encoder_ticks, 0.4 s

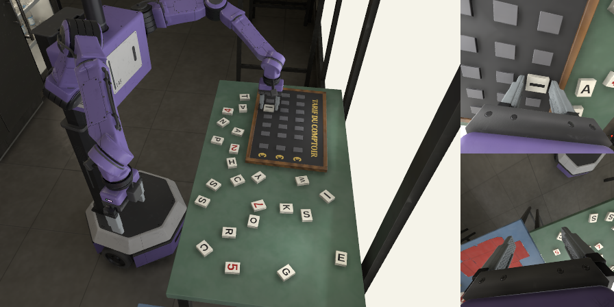R joints 149 5 -45 88 43 -79 -28, 447 -532 1076, 0 0 -100, 0 100 0, 94. L joints 99 38 59 74 81 81 -71, 599 273 855, 1 0 -100, -98 -19 -1, 51. Torso joints 740. Base. Camera 888 -996 1896, -24 65 -72, 94 35 1
3740,2104,1531,3053,2534,1148,1726,94,3176,2486,2723,2886,2975,2966,1236,51,740,0,0,2048

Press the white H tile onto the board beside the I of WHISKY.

3739,2105,1531,3051,2534,1147,1727,94,3192,2478,2746,2903,2959,3010,1257,51,740,0,0,2048
